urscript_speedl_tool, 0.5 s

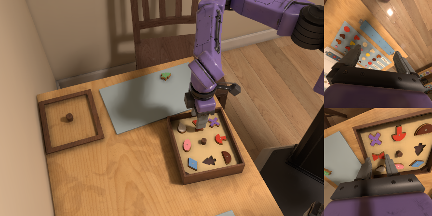R 110 822 587, 0 100 0, 22 0 -98, 39. L 319 666 187, 0 100 0, 80 0 -59, 94. Base. Camera 1694, 0 80 61, 100 0 0

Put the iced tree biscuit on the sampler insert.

speedl(in_tool([-0.028, -0.137, -0.024, 0.00, 0.00, -0.02]), a=5) # right
rq_move(148) # right
speedl(in_tool([0.000, 0.000, 0.000, 0.00, 0.00, 0.00]), a=5) # left
rq_move(0) # left
set_base([0.000, 0.000, 0.000])
